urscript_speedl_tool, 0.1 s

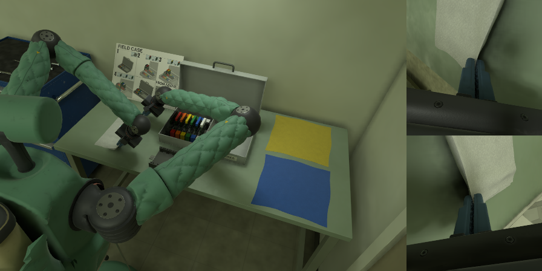R -289 952 1180, -60 77 21, -73 -64 26, 2. L -369 952 953, -60 77 21, 73 63 -25, 2. Base. Camera 1835, 2 68 73, 100 -3 0

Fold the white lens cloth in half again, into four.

speedl(in_tool([0.001, -0.007, 0.001, 0.00, 0.00, 0.00]), a=5) # right
rq_move(242) # right
speedl(in_tool([0.000, 0.000, 0.000, 0.00, 0.00, 0.00]), a=5) # left
rq_move(255) # left
set_base([0.000, 0.000, 0.00])
